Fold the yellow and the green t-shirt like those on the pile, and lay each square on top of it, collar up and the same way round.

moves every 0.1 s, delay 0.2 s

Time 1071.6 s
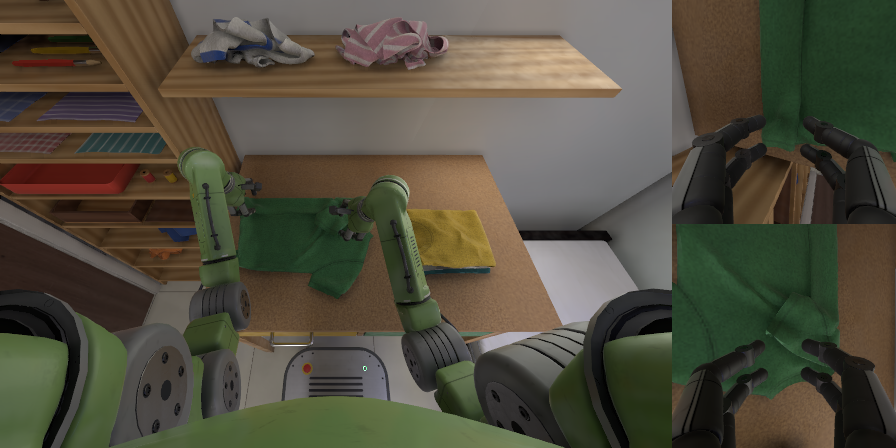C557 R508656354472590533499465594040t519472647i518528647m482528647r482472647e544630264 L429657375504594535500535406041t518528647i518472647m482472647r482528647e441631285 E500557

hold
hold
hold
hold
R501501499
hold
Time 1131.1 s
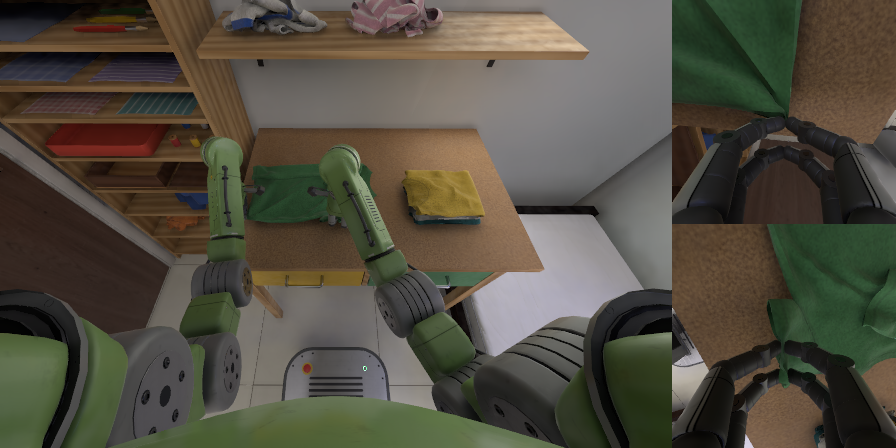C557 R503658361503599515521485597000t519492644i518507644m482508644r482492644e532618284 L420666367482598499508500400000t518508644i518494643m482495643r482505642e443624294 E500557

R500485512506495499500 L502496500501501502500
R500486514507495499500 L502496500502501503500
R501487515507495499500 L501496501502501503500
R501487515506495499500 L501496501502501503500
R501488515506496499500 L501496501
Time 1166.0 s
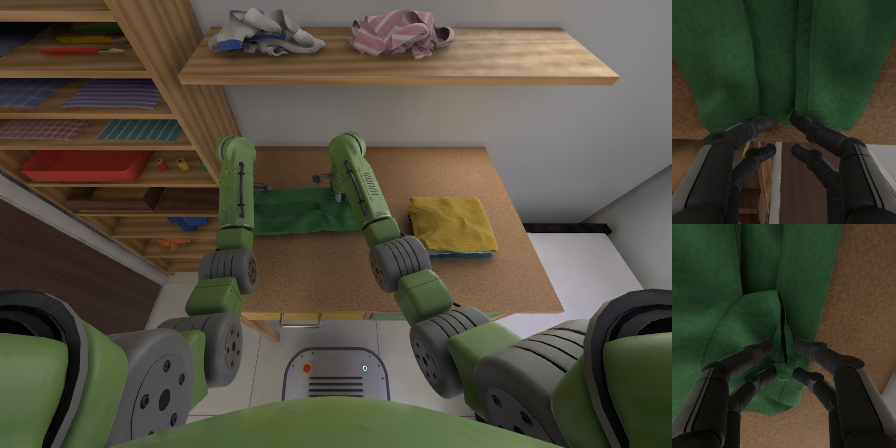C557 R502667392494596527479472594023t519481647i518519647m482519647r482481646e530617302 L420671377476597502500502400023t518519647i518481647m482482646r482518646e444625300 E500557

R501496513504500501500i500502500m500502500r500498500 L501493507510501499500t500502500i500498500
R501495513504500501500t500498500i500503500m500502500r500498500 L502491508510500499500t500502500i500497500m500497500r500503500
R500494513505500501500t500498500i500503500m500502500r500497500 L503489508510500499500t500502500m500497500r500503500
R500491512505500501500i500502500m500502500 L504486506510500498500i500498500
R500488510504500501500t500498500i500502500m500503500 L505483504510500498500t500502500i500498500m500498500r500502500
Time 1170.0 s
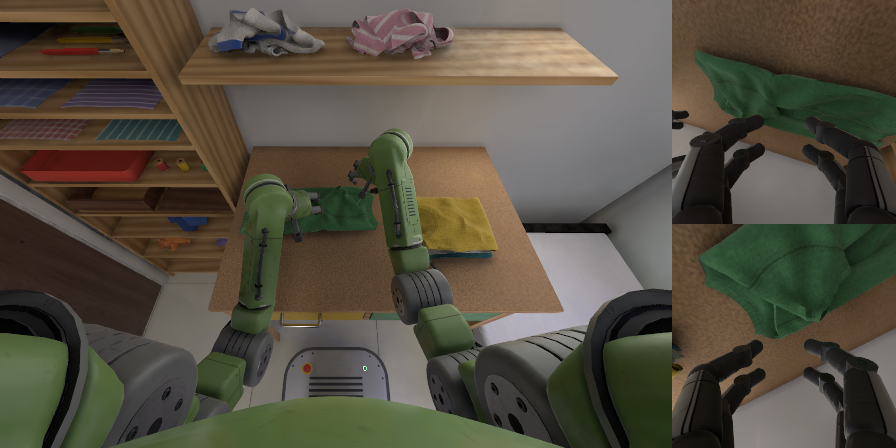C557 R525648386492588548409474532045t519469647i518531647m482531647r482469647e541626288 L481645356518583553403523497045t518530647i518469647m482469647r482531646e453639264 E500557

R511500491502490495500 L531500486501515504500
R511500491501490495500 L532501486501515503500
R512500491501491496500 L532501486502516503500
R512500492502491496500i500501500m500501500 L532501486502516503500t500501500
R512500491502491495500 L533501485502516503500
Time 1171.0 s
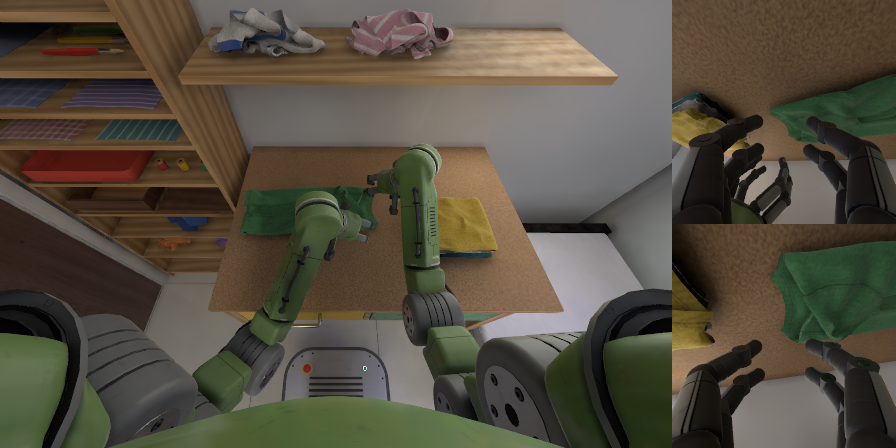C557 R537649378490586550401490499048t519468647i518532647m482532647r482468647e546631279 L514647342533584544413508549048t518532647i518468647m482468647r482532646e459640263 E500557

R513501490502491496500 L537503484501516503500
R513502491502491495500i500501500m500501500r500499500 L537504484502516503500t500501500i500499500m500499500r500501500
R513502490501491495500 L538504484502516503500
R509502492501493496500 L530503488501512503500
R504501496 L514502493
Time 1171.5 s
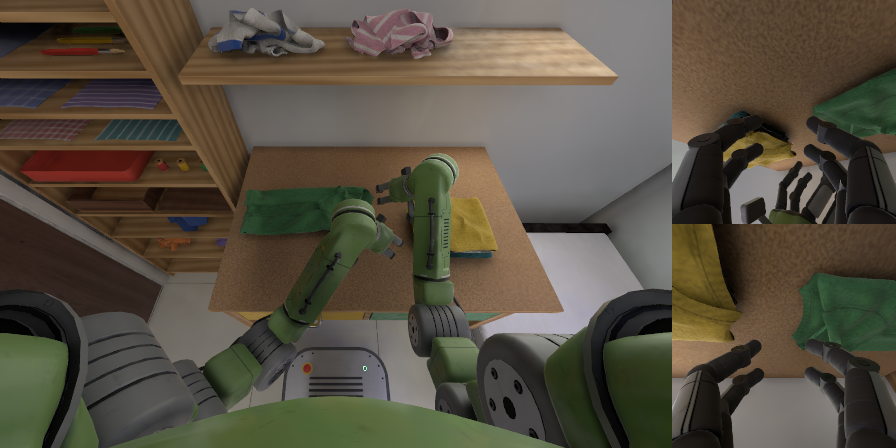C557 R543650373489585551402498481049t519468647i518532647m482532647r482467647e549633274 L534649334539585536431501572049t518533647i518467647m482467647r482533646e465639265 E500557

L502500498
Re500504504 Le502508502
R499499499
Le501506502
hold
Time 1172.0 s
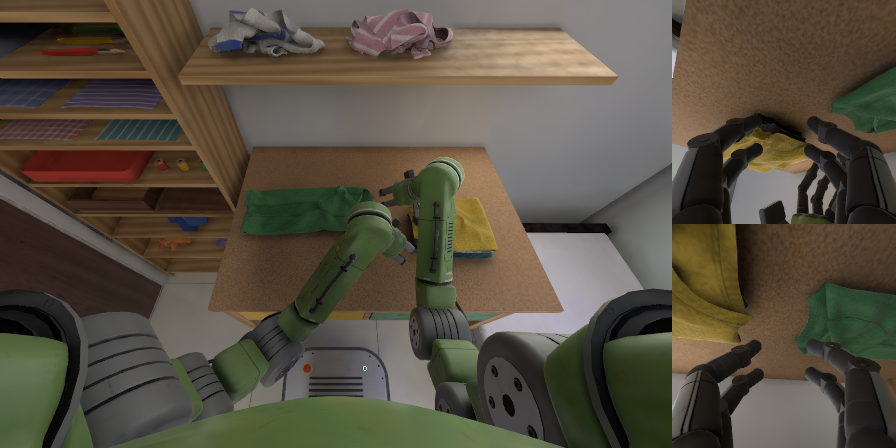C557 R545650372489585551402500478049t519468647i518533647m482533647r482467647e549635273 L538650333539585534434500575050t518533647i518467647m482467646r482533646e468639266 E500557

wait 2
R499499499
hold
R498498499 L498499499
hold
R499499499
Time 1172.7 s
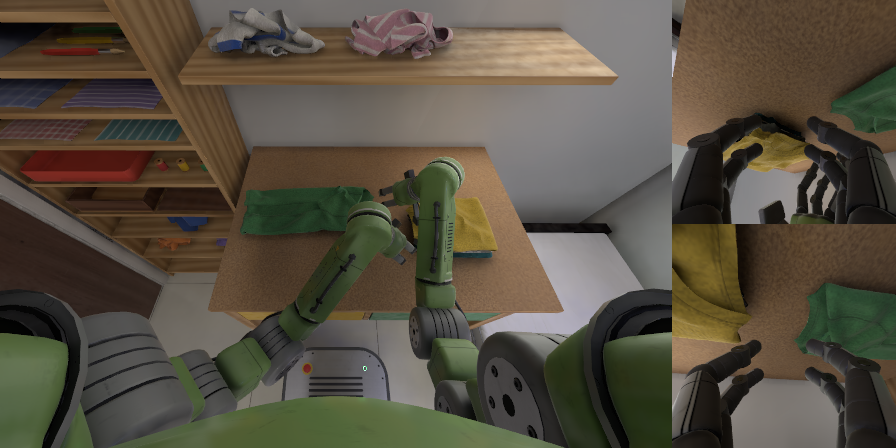C557 R545650372489585551402500478049t519468647i518533647m482533647r482467647e549635273 L538650333539586534434500575050t518533647i518467647m482467646r482533646e468639267 E500557

hold
hold
B503497505
B511490518
B522481536
B532473552
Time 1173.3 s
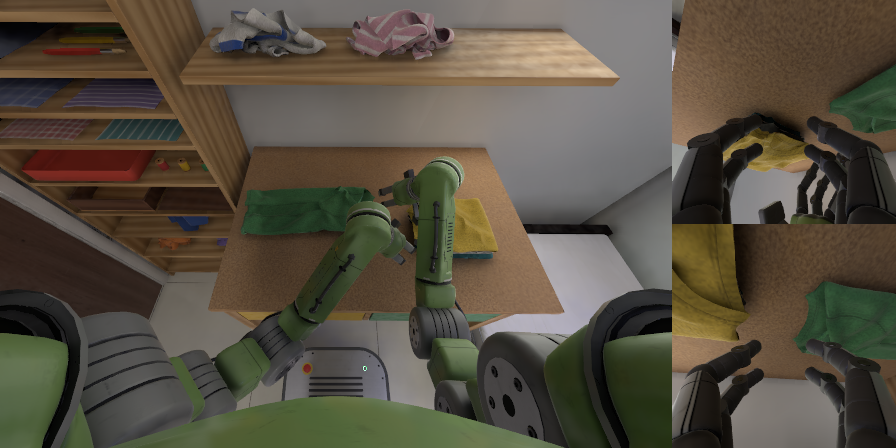C557 R545649373489585551402500478049t519468647i518533647m482533647r482467647e550635275 L538650333539585534434500575050t518533647i518467647m482467646r482533646e469640268 E500557

B538467561
B539466562
B535470556
B527477545
B516486527
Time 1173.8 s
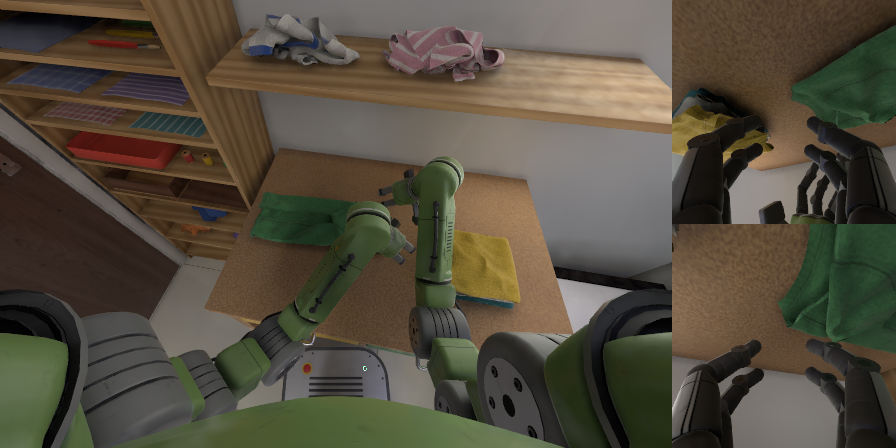C557 R544651372488585551402499478049t519468647i518533647m482533647r482467647e547634272 L537651332539586534434500575050t518533647i518467647m482467646r482533646e466639265 E500557

hold
hold
hold
hold
hold
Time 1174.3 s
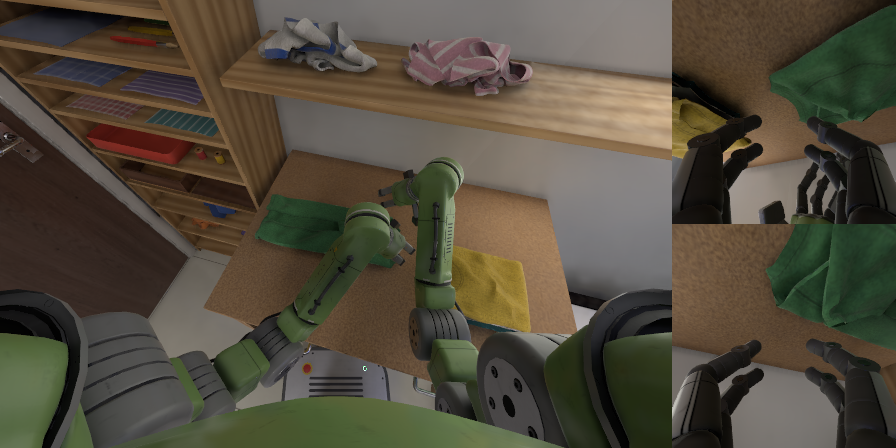C557 R544649372489585551402500478049t519468647i518533647m482533647r482467647e549635274 L538650333539585534434500575050t518533647i518467647m482467646r482533646e468640267 E500557

hold
hold
hold
hold
hold
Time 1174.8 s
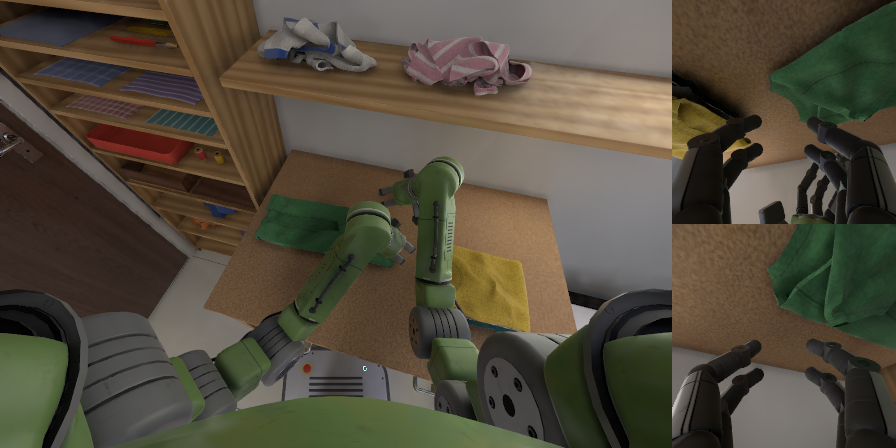C557 R544650372489585551402500478049t519468647i518533647m482533647r482467647e549635273 L538650333539586534434500575050t518533647i518467647m482467646r482533646e467639266 E500557

R496508499 L501508500
R493517499500501500500t500501500i500499500m500499500r500501500 L502517502500499500500t500499500i500501500m500501500r500499500
R492521498500502500500 L502521501
R493520498 L501521500501499500500r500500501
R495521498501502500500i500499500m500499500r500501500 L501521499501499500500t500499500i500501500m500501500r500499500
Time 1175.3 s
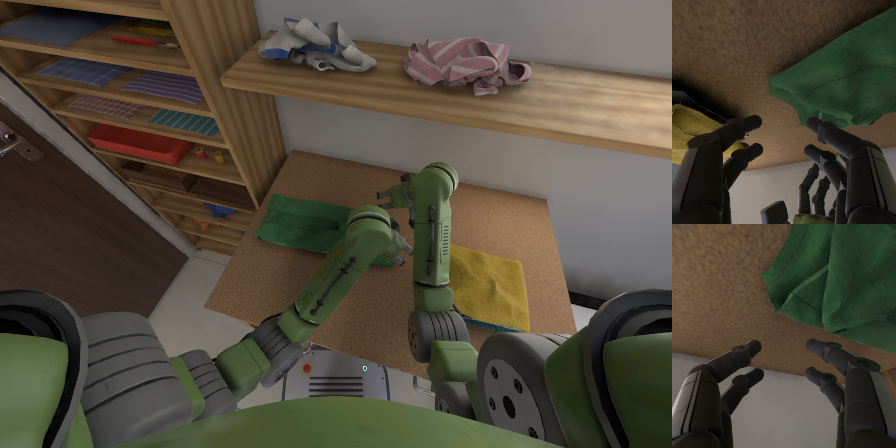C557 R542656372489585551402500480048t519468647i518532647m482532647r482468647e548636271 L538656333539586534433500575049t518532647i518468647m482468647r482532646e466641265 E500557

R496520498t500501500i500499500m500499500 L501521499
R497520499500501500500r500501500 L500521500500499499500i500501500m500501500
R498521499500501499500 L500520500r500499500
R499522499 L500521499
R499520498 L499520499501500500500
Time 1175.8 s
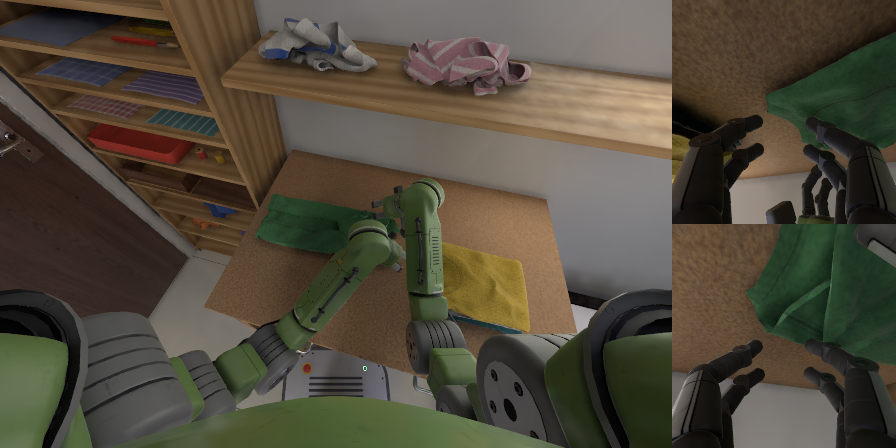C557 R541667372491585551402500482046t519469647i518531647m482531647r482469647e548640267 L539667334539585535432500574047t518531647i518469647m482469647r482532646e464644263 E500557

R499512498 L499513499
R500503499
hold
Rt500503500i500497500m500497500r500503500 Lt500497500i500503500m500503500r500497500
Rt500505499i500494499m500494499r500506499 Lt500495499i500507499m500506499r500494499
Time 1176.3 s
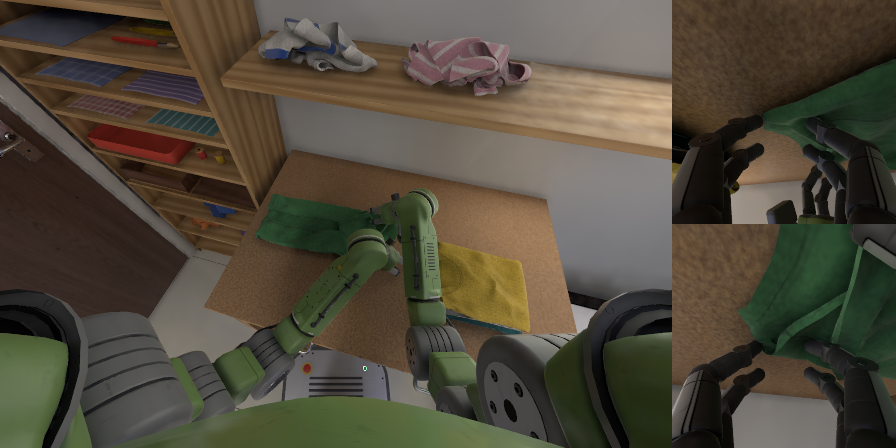C557 R541673372491585552402500483046t519469647i518531647m482531647r482469647e548641266 L539673334538585536432500574047t518531647i518469647m482469647r482531646e462645261 E500557

R500500499500500500500t500510497i500485496m500485496r500514496 Lt500488497i500516496m500516496r500484496
Rt500514496i500479494m500480494r500520494 Lt500483495i500523493m500523493r500477493
Rt500509498i500487497m500488497r500512497 Lt500488497i500515496m500515496r500485496
Rt500504500i500495500m500496500r500504500 Lt500495499i500506499m500505499r500495499
Rt500500501i500501502m500502502r500498502 Lt500502501i500497502m500496502r500504502
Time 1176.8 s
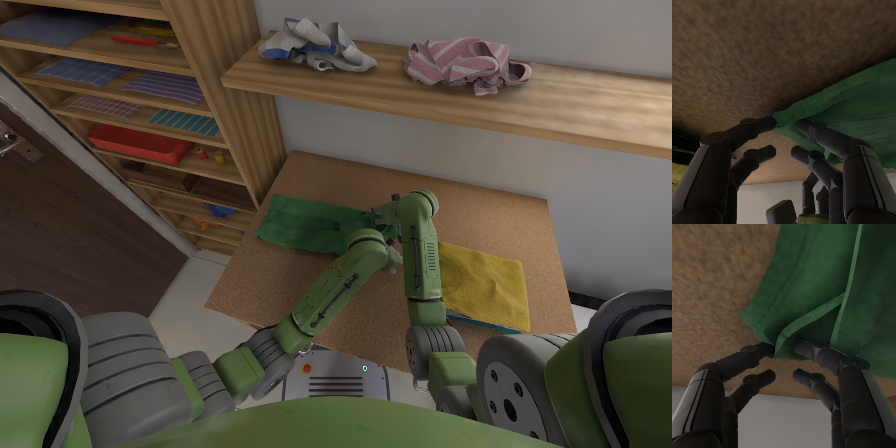C557 R541673372491585551402500483015t519483643i518514642m482513642r482487642e548641265 L539673334538585536432500574010t518515643i518489642m482490641r482510641e462645261 E500557

Rt500499501i500502502m500503502r500497502 Lt500507503i500490504m500490504r500511504
Rt500499501i500503502m500503502r500497502 Lt500509503i500486504m500487504r500514504
Rm500503502r500497502 Lt500508502m500489503r500511503
Rt500499501i500503501m500503501
Rr500498501 Lt500502501i500499501m500499501r500501501
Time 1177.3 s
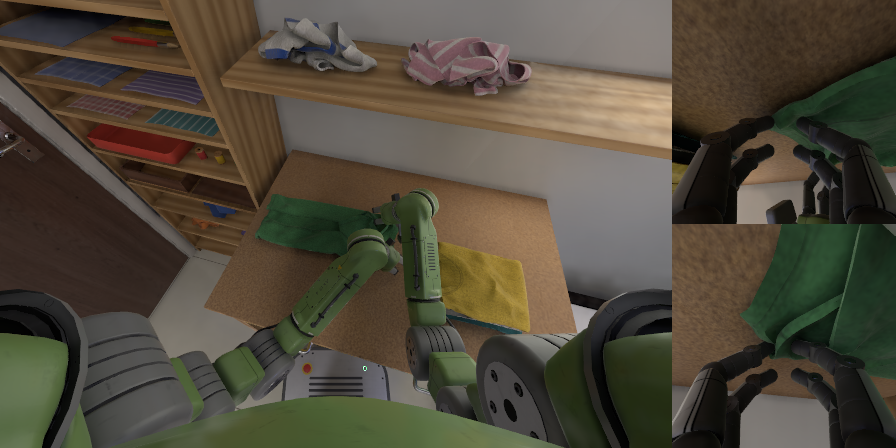C557 R541673372491585552402500483018t519482645i518516645m482516645r482483645e548641266 L539673334538585536432500574030t518523646i518477646m482478646r482523646e462645261 E500557

Rt500498501i500503501m500502501r500498501 Lt500496500i500507499m500507499r500494499
Rt500497501i500504502m500503501r500496501 Lt500499500i500502500m500501500r500499500
Rt500496501i500505502m500504501r500496501 Lt500496499i500506498m500506498r500494498
Ri500505501 Lt500500501i500498501m500498501r500501501
R499500499i500505501 Li500498501
Rt500502500i500501501m500498500r500502500 Lt500499501i500500501m500500501r500500501
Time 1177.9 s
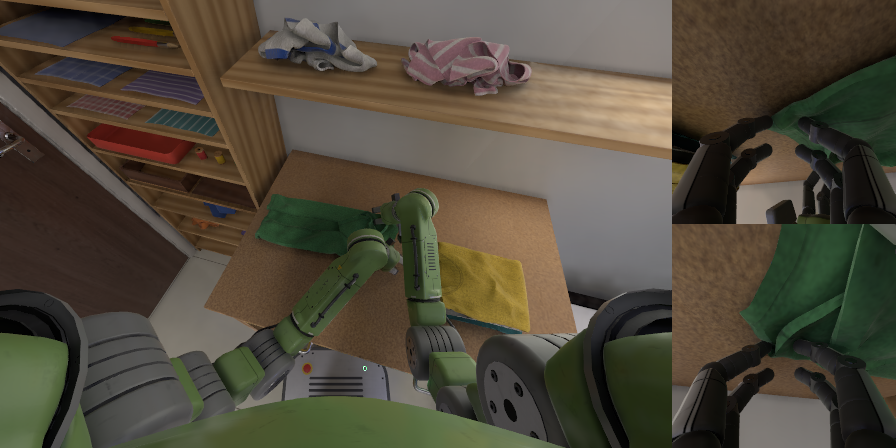C557 R541673372491585552402500483024t519478647i518519646m482521647r482479647e548641266 L539673334538585536432500574025t518522646i518481646m482480645r482520645e462645261 E500557

Rt500505499i500494499m500493498r500507498 Lt500496499i500506499m500506499r500495499
Rt500509497i500488496m500487496r500513496 Lt500489496i500516495m500516495r500485495
Rt500511496i500484494m500484494r500516494 Lt500498500i500501500m500501500r500499500
Rt500509497i500486495m500487495r500513495 Lt500500501i500498501m500498501r500501501
Rt500508497i500488496m500489496r500511496 Lt500500501i500501501m500500501r500500501
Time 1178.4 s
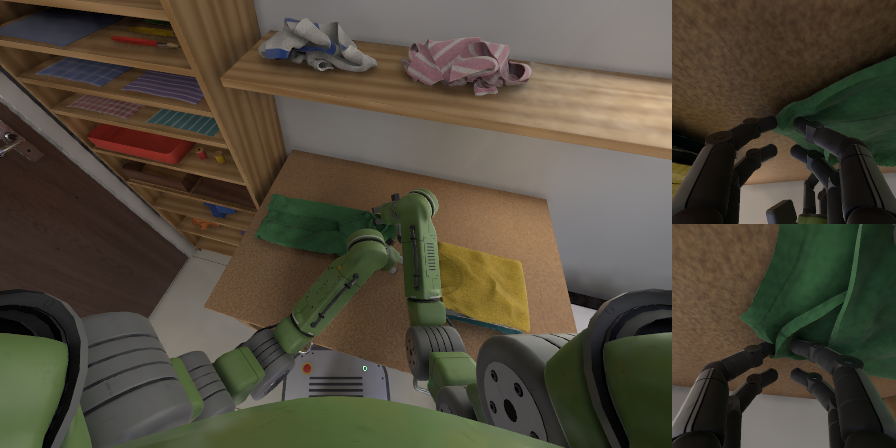C557 R541673372491585551402500483007t519487644i518510643m482510643r482490643e548641265 L539673334538585536432500574011t518515645i518488644m482488644r482513644e462645261 E500557

Rt500505499i500493498m500495499r500505499 Lt500493497i500512496m500512496r500489496
Rt500502500i500497500m500499501r500502501 Lt500489496i500518493m500517494r500483494
Rt500504500i500496499m500497500r500503500 Lt500489496i500515493m500515494r500485494
Rt500507498i500491497m500492497r500508497 Lt500491497i500513494m500512495r500488495
Rt500510496i500487495m500489495r500511495 Lt500489495i500516492m500515493r500486493
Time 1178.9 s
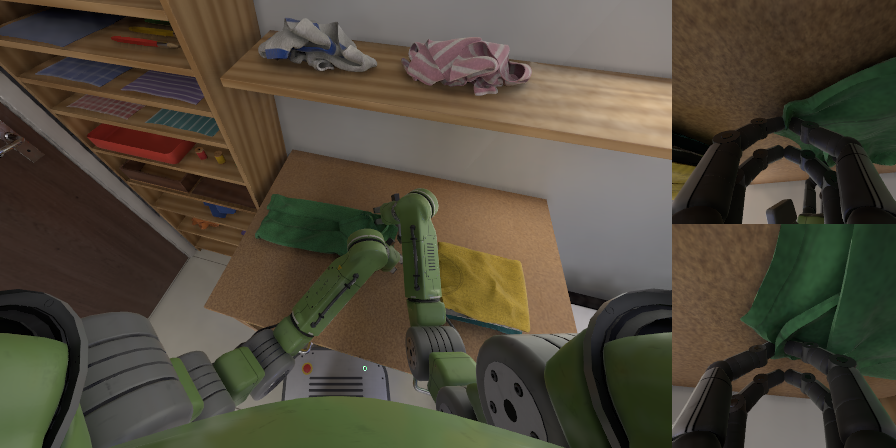C557 R541673372491585551402500483002t519489645i518508644m482507643r482494643e548641265 L539673334538585536432500574001t518510644i518494643m482494643r482506643e462645261 E500557

Rt500515493i500479490m500482491r500518490 Lt500484493i500523488m500521489r500479489
Rt500518491i500476487m500478488r500522488 Lt500482491i500525485m500524486r500476487
Rt500521489i500472483m500474485r500526484 Lt500480490i500527483m500525484r500474485
Rt500522488i500471482m500474484r500527483 Lt500479489i500528482m500526483r500474484
Li500529482
Rm500474483 Lm500527483r500474483
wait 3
R506496499 L504496497
R511491498 L508491495
R511484498 L508484496
R506478498 L505478498499499499500
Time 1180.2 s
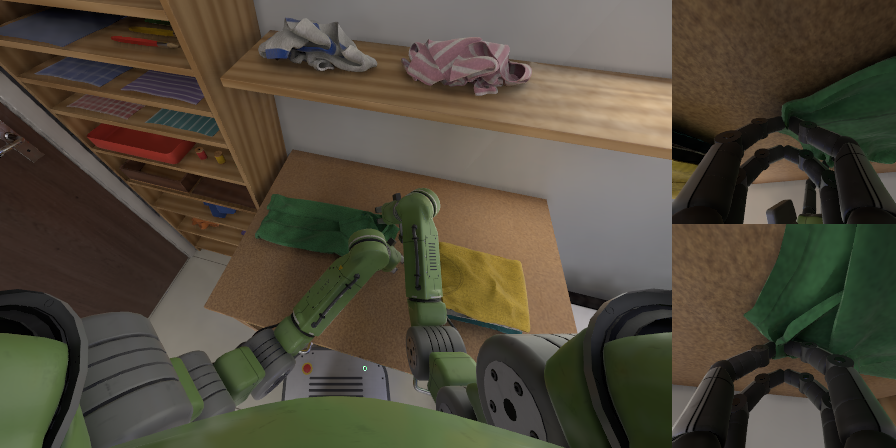C557 R543671371491585551402500483000t519490645i518506644m482505643r482495643e548641265 L541671333538585536432500574000t518510645i518494644m482495643r482505643e463644261 E500557

R500475499500499499500 L499474500498499498500
R492474501500498498500 L492475501497499498500
R484476504 L485477503497500497500
R478479505500499498500 L481480505497500497500
R475485505500498498500 L479485505497499498500
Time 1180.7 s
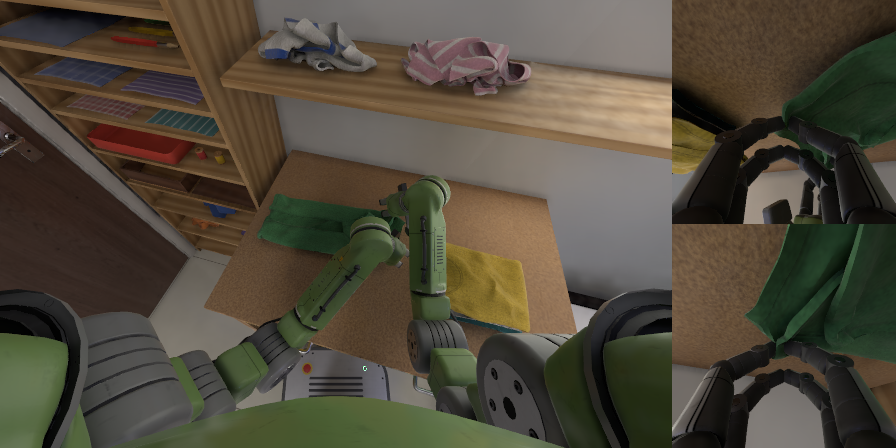C557 R540658372492585552402502481000t519490645i518506644m482505643r482495643e548638269 L538658334542585533432505573000t518510645i518494644m482496643r482505643e465642264 E500557

R475491505500498498500 L478491505497499498500
R474493506 L476494506498499498500
R475495505500499499500 L476495506498499498500
R484496503 L484497503
R493499500 L494499500
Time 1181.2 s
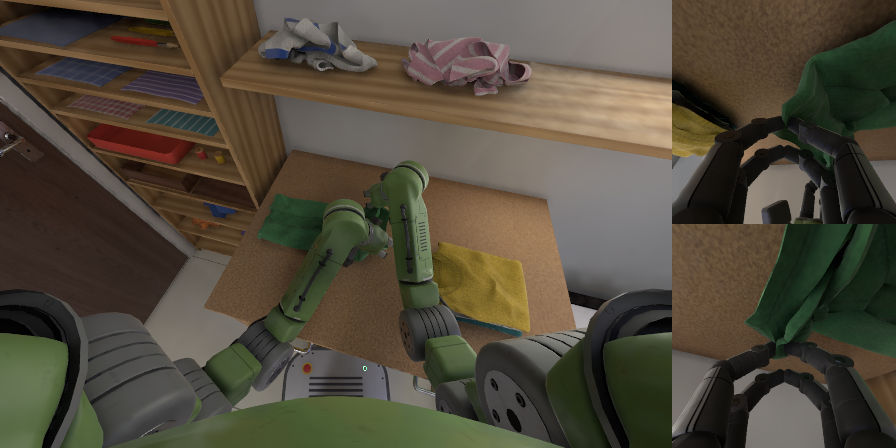C557 R529654375493586551402505479000t519490645i518506644m482505643r482495643e544635275 L527654337544585530431511571000t518510645i518494644m482496643r482505643e461641265 E500557

hold
L501499499500500500500
hold
hold
hold
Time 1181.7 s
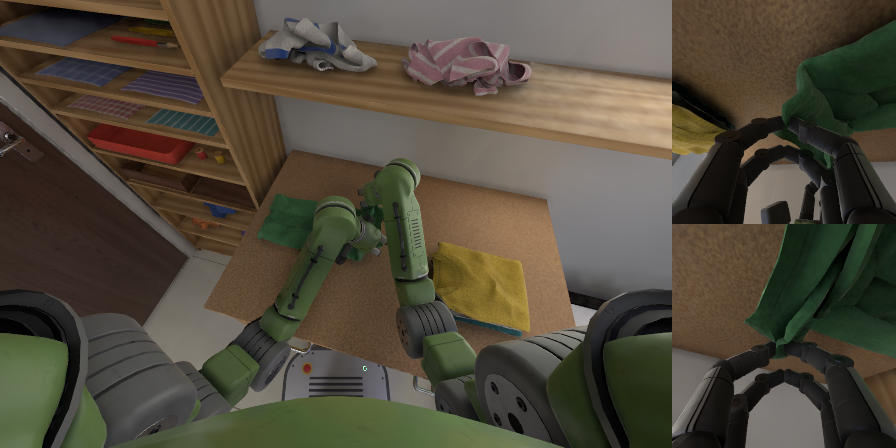C557 R527654376493586551403505478000t519490645i518506644m482505643r482495643e543635275 L526654337544585530431511571000t518510645i518494644m482496643r482505643e460641264 E500557

R488498502500499499500 L488498502499500499500
R476497505 L476497505498500498500
R470496506501498498500 L470497507497499497500
R471497506501498498500 L470498507497499497500
R473498505 L470498507498499498500
R475498505500499499500 L472499506498499498500
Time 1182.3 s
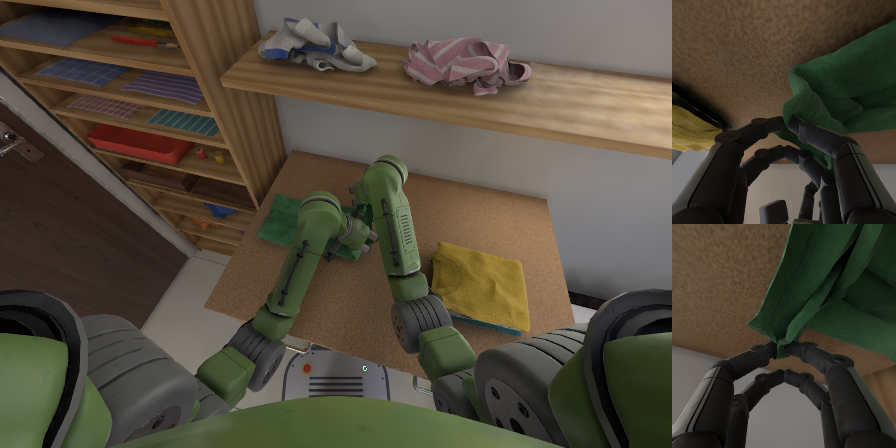C557 R517653378494586551403508476000t519490645i518506644m482505643r482495643e540633279 L515653340547584527431517570000t518510645i518494644m482496643r482505643e457641264 E500557

R478498504500498498500 L473499506497499497500
R480498504501498498500 L473499506497499497500
R481499503501498499500 L472500506497500498500
R481500503501498498500 L472500506497499498500
R482499503501498498500 L473499506497499497500
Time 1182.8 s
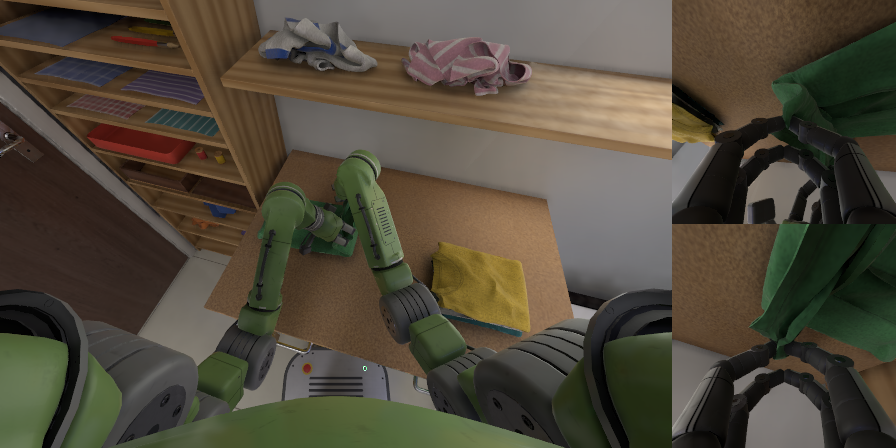C557 R506653381495586552404510474000t519490645i518506644m482505643r482495643e534631283 L502653343551583524431523568000t518510645i518494644m482496643r482505643e453640264 E500557

R482499502500498498500 L473499506497499497500
R483499502500498499500 L473500506497499497500
R482499503501498499500 L473499506497499497500
R481499503501498498500 L473500506497499497500
R480499503 L473500506497499498500
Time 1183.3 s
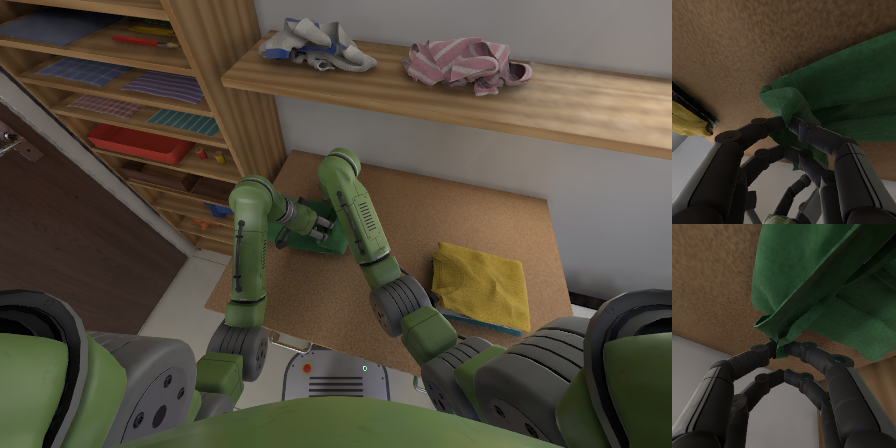C557 R496653382496585552405513471000t519490645i518506644m482505643r482495643e530629286 L488653346555581520431531566000t518510645i518494644m482496643r482505643e450638266 E500557

R479500504500499499500 L473500506497499498500
R477500505501498499500 L473500506498499498500
R476500505501498498500 L473501507498499498500
R474502505 L474502506498499498500
R473503506500499499500 L474503506498500498500
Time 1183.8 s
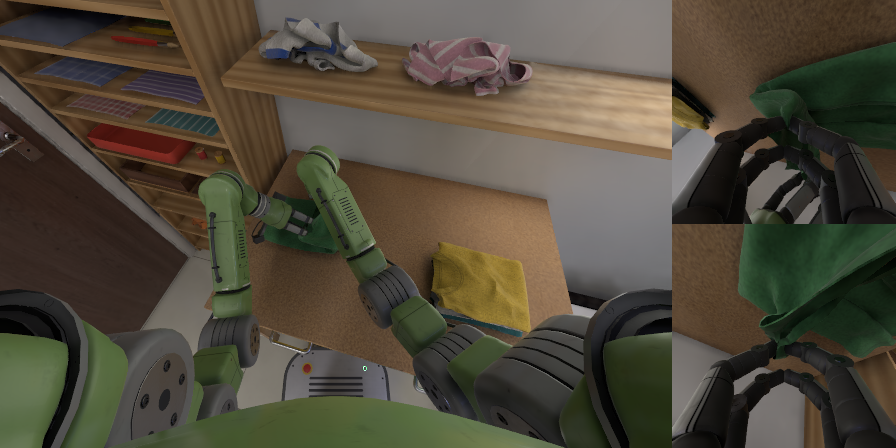C557 R485653385497585552407517468000t519490645i518506644m482505643r482495643e523625290 L473653350559579517432537563000t518510645i518494644m482496643r482505643e446636271 E500557

R473504505501499499500 L473504506498500499500
R473504506501499499500 L474505506498499499500
R474505505501498499500 L475505506498499498500
R475505505 L475506506498499498500
R476507505501499499500 L476507506498499499500
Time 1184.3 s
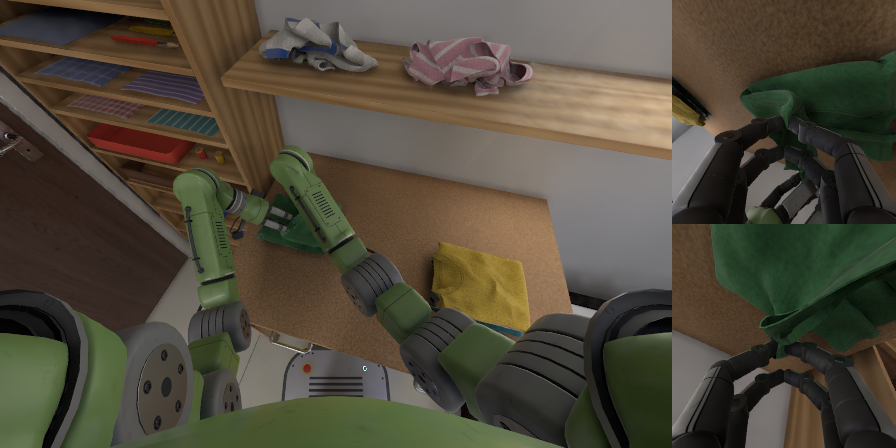C557 R469656389499585553408520466000t519490645i518506644m482505643r482495643e514619295 L458656354562577514433543561000t518510645i518494644m482496643r482505643e441633276 E500557

R477509505501499499500 L477510505499499499500
R477512504 L478513505499499499500
R479514505500499500500 L478515504499500499500
R480514504500498500500 L480514504499500499500
R488509502 L488509502
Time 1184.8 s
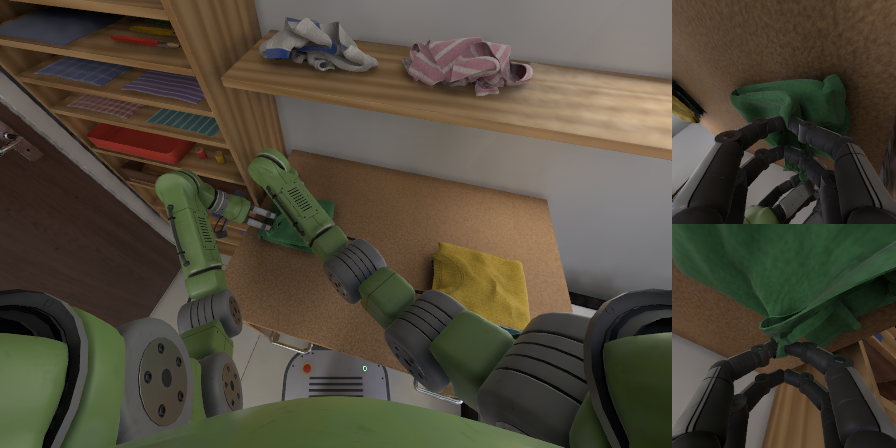C557 R456662392500585553409522465000t519490645i518506644m482505643r482495643e506612300 L445662357565575513434547559000t518510645i518494644m482496643r482505643e436632281 E500557

L496503500r500473483
hold
hold
hold
Le498505504
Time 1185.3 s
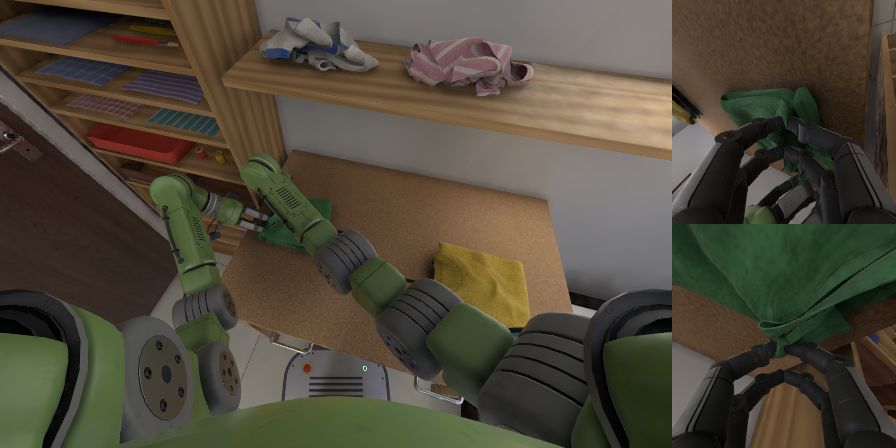C557 R453665393499585553409522464000t519490645i518506644m482505643r482495643e504610301 L442664358565575512434548558000t518510645i518494644m482495643r482505643e434632282 E500557

hold
R502499499
R503499499
hold
hold
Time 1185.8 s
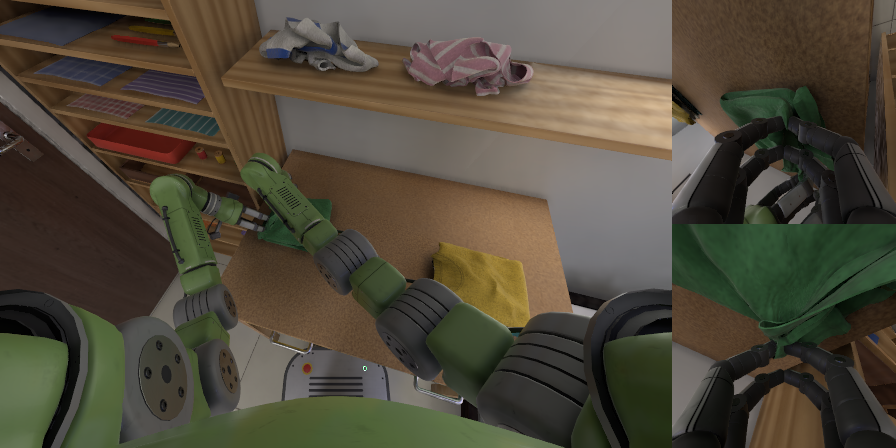C557 R453665393499585553409522464000t519490645i518506644m482505643r482495643e504611300 L442665358565575512434547558000t518510645i518494644m482495643r482505643e434633282 E500557

hold
R500501499t499520490i500474485m500476486r500524486 L500500499t500481490i500527484m500524486r500476486
R499503499t499510496i500487494m500489495r500511495 L499501500t500491496i500513494m500511495r500489495
R498503499499499502500t499497500i500505501m500506502r500494502 L498501501502501502500t500503501i500495501m500494502r500506502
R497501498498497505500t500495501i500509502m500510503r500490503 L497500502504502505500t500506502i500491502m500489503r500510503
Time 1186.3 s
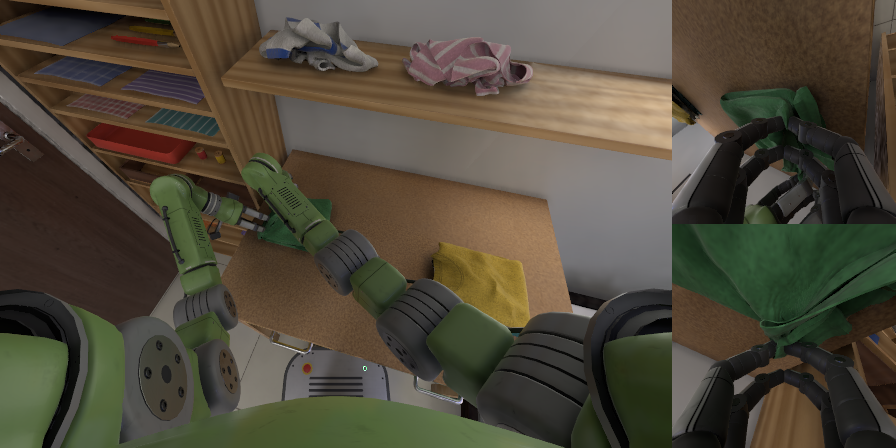C557 R453665393499585553409522464001t519490645i518506644m482505643r482495643e504610301 L442665358565575512434547558000t518510645i518494644m482495643r482505643e434633282 E500557

R497500498498495506500t500488502i500516503m500515503r500485503 L497499503505502506500t500512502i500483502m500485503r500515503
R496501497498495507500t500494502i500509502m500507502r500493502 L497500503506502506500t500505501i500491502m500493502r500507502
R495502497497495507500t500493501i500508501m500508501r500492501 L496501503506502506500t500506500i500492501m500492501r500508501
R495502498497495506500t500496500i500504500m500506500r500494500 L495501503506502506500t500504500i500496500m500494500r500505500
R495503499497496506500r500495500 L495502503505502506500
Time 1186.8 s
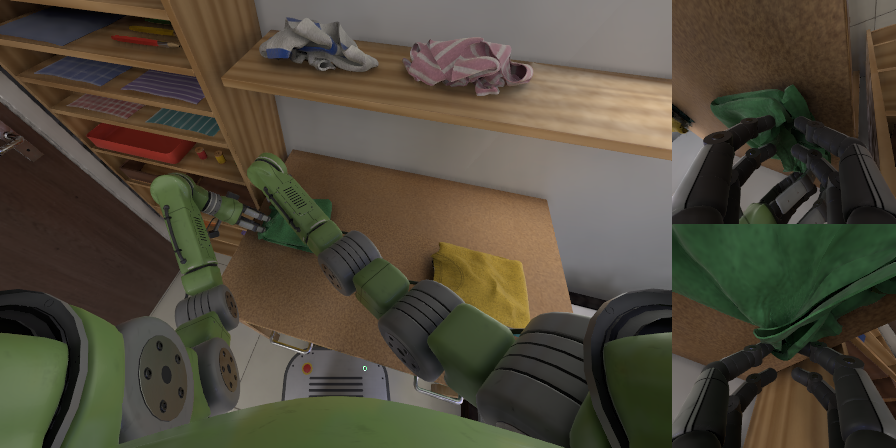C557 R450667392487586549411511457024t518480647i518520647m482518647r482482647e507612301 L439666360558580517432536565023t518519647i518480647m482482647r482518647e434635282 E500557

R495503499497496506500 L495502503505502506500
R494501498497495506500 L494502504506502506500r500501500
R494501498496495506500 L494503503506502506500
R494500498496495506500 L494503503506502505500
R495498499497496506500 L495500502506502505500t500501500i500499500m500499500r500501500
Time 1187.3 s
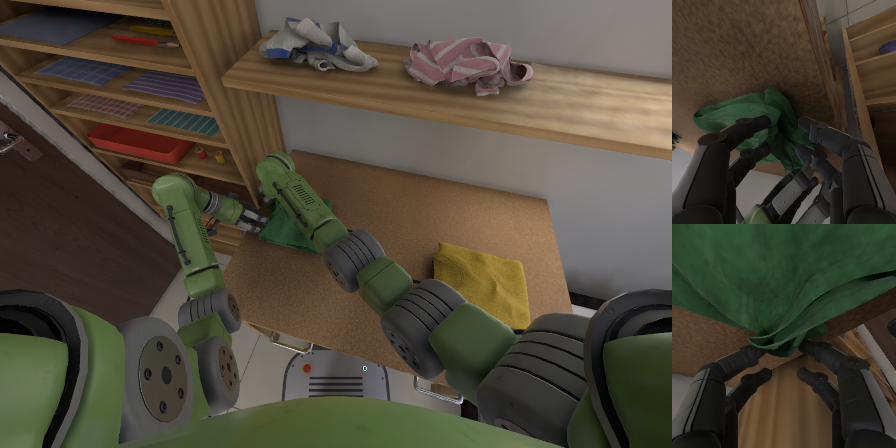C557 R447668392475587543414500450030t518477647i518523647m482523646r482477647e509612303 L436667363551583522432523570030t518523647i518477646m482477647r482522646e435637281 E500557

R497487497500497503500 L497489495506499506500
R501476495503497499500i500501500m500501500r500499500 L500477487507495507500t500502500i500498500m500498500r500502500
R504472493505498498500 L502473483508493508500
R506476493505498498500t500499500i500501500m500502500r500498500 L502476482507494507500r500502500
R509482493504495498500i500501500m500501500 L502482484504496504500i500499500m500499500
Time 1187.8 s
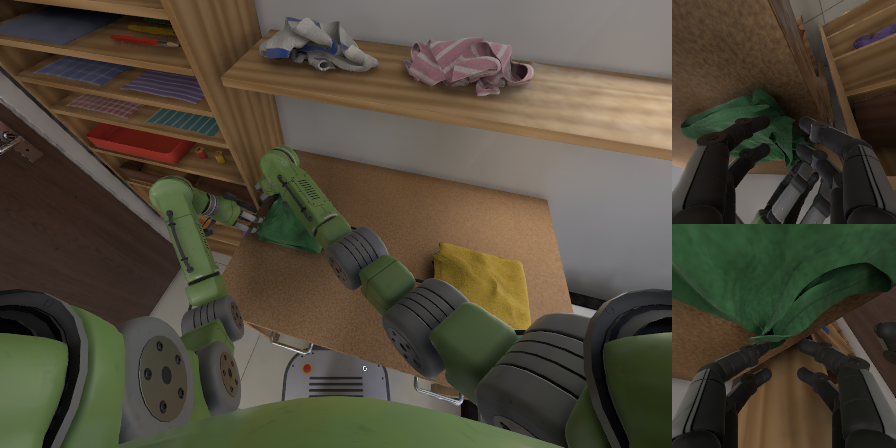C557 R445662390469586541417496444031t518477647i518524647m482523647r482477647e510613301 L434662360541585533428507569033t518525647i518476647m482476647r482524647e439639273 E500557

R512487494502493499500t500498500i500502500m500502500 L500487486500499502500t500501500i500499500m500499500r500502500
R516491493501492500500m500501500r500499500 L500489488r500501500
R520491490501491501500t500498500m500502500r500498500 L500490487t500501500i500499500m500499500r500501500
R525491487500491501500m500501500 L500490486499500500500i500499500m500499500
R529491485500491501500i500502500m500501500 L500491485t500501500i500498500m500498500r500501500
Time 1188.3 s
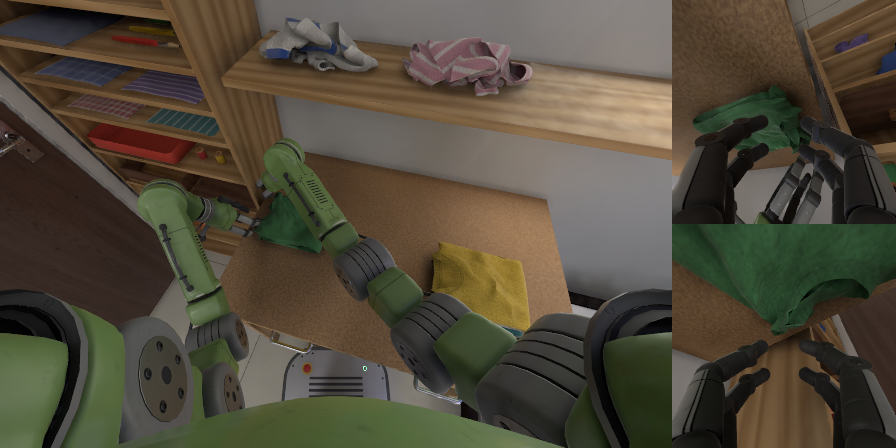C557 R450655387466584542423501436035t518475647i518526647m482526647r482475647e516618298 L433654353534586539425500566036t518526647i518474647m482474647r482526647e441639268 E500557

R533493484501491501500m500501500 L500493486499500501500i500499500m500499500r500501500
R536495483501491501500t500498500m500502500r500499500 L500494487t500502500i500499500m500499500r500502500
R540497482500491501500 L499495487i500499500
R539498482500492500500m500501500 L499497488r500501500
R526499488500495500500 L500499492
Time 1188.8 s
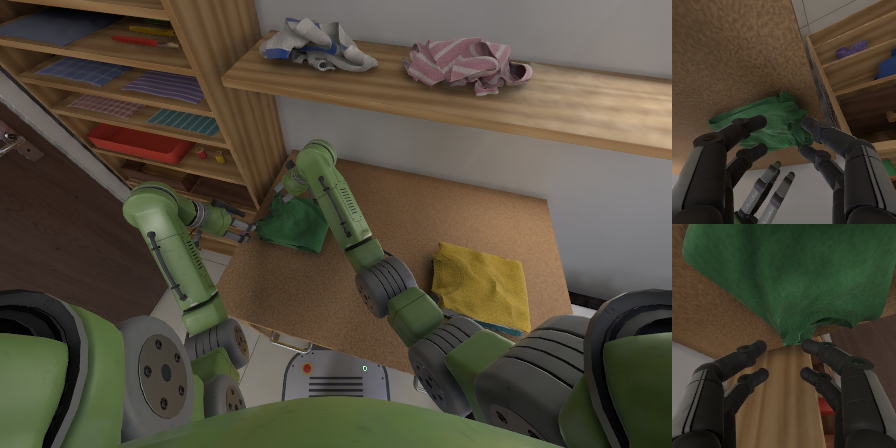C557 R466651379457583537435501424039t518472647i518527647m482528647r482473647e528625291 L433651347533586538425500566039t518528647i518473647m482473647r482528647e442637264 E500557

hold
R502500500499499500500
R500500500
hold
hold
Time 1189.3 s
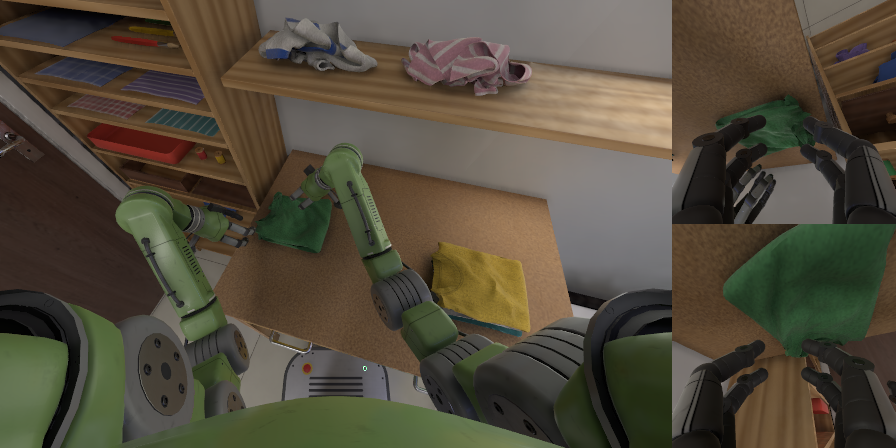C557 R475651376455582534440500420040t518472647i518528647m482528647r482473647e532627288 L432650344533586538425500566040t518528647i518472647m482473647r482528647e442637263 E500557

L501499498500500501500
hold
R501499498 L501499499
hold
R501499499
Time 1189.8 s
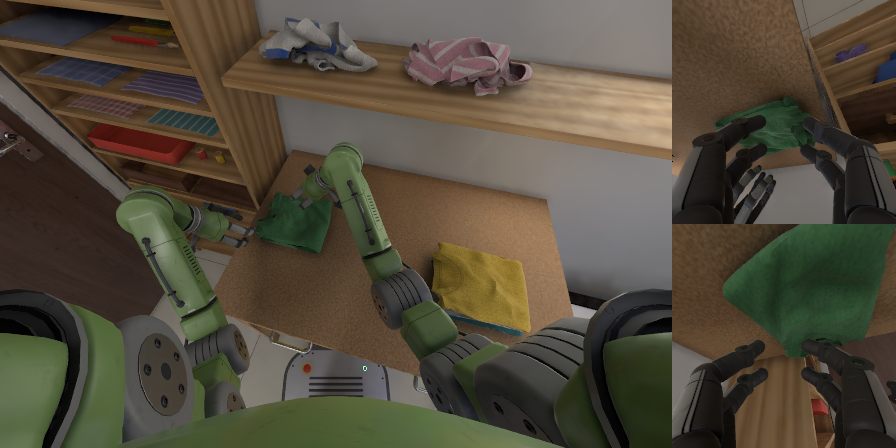C557 R475651376455583534440500420040t518472647i518528647m482528647r482473647e532627288 L432650344533587538425500566040t518528647i518472647m482473647r482528647e442637263 E500557

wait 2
R498500501500499500500 L503501500500504502500
R496502503500498500500i500501500r500499500 L506503501500509505500m500499500
R495503505499497500500 L507503502501511506500
R495503505499497500500 L506503502501511506500
R495502504500497500500e496503509 L506503502501511506500e502494501
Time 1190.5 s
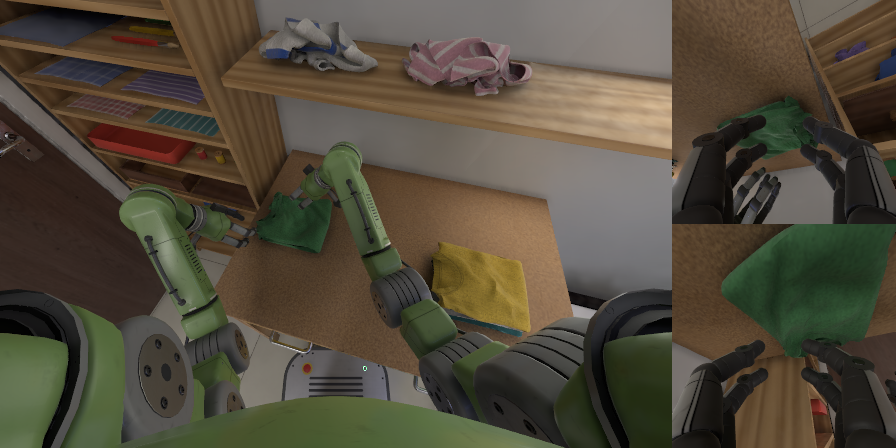C557 R474651377454583533442500419040t518472647i518528647m482528647r482472647e531626290 L434651345532588535431496572040t518528647i518472647m482472647r482528647e442637264 E500557

R495502504500497500500 L507504501501511506500e503493500
R496502504500497500500 L507503501501510507500e503497501
R495502504500497500500m500501500 L507503501501510507500i500499500r500501500e502499503
R495503504499497500500 L507503502501511506500e502500503
R495502504499497501500 L506503502501511506500e502499503
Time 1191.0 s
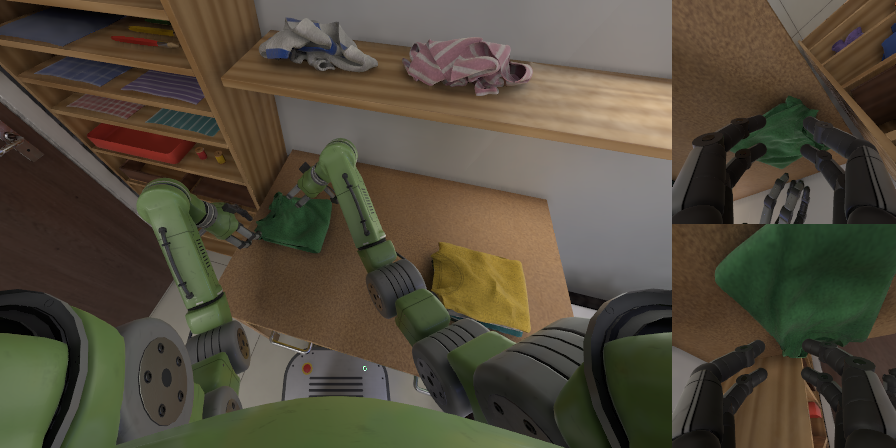C557 R471653379453583529446499416041t518472647i518528647m482528647r482472647e529626294 L436654346528591530447488584040t518528647i518472647m482472647r482528647e444635265 E500557

R496503504500497500500 L506503502501511506500e502499502
R495502504500497500500 L507503501501511506500e502500502
R495502504500497500500 L507503501501510506500
R495502504499497500500t500499500i500501500r500499500 L506503501501510506500t500501500m500499500
R495502504499497500500 L506504502501511506500
